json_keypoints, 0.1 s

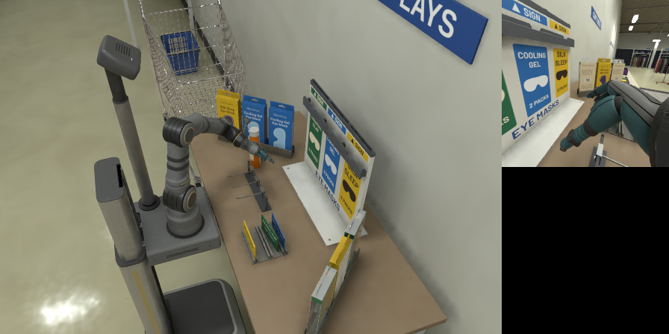R 437 98 213, 72 -16 -68, 2 -97 24, 60, tips 13 -11 103, 13 88 104, 5 36 63. Base. Camera 10 -1111 1344, 21 70 -68, 95 -30 -3
{"arm": {"points": [350.9, 117.3, 294.9, 436.3, 137.1, 203.7, 437.7, 59.5, 223.3], "thumb": [12.7, -10.6, 103.2], "index": [13.0, 87.7, 104.3], "middle": [5.0, 36.5, 62.6]}, "base": [0.0, 0.0, 0.000]}

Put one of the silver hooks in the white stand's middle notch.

{"arm": {"points": [317.0, 137.0, 271.7, 401.6, 168.9, 183.2, 402.8, 89.3, 191.8], "thumb": [12.6, -10.3, 103.3], "index": [13.7, 89.0, 104.2], "middle": [5.1, 36.7, 63.3]}, "base": [-0.1, 0.1, 0.000]}
